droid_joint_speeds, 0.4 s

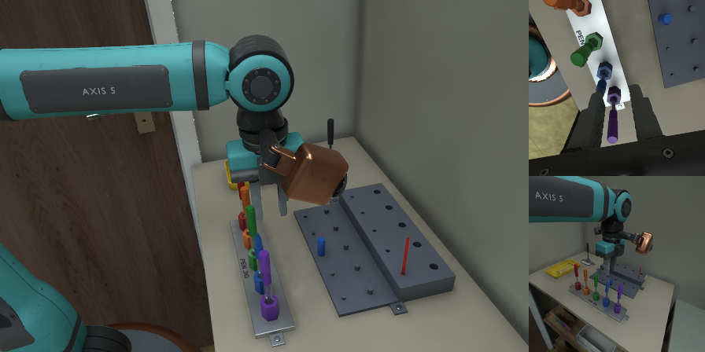R joints 7 -20 114 0 86 88, 451 -46 178, 0 0 -100, 100 -7 0, 28. Camera 363 -569 597, 13 82 -56, 97 -21 -8

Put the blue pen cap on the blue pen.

[-0.18, 0.27, -0.03, -0.01, -0.24, 0.08, 0.75]
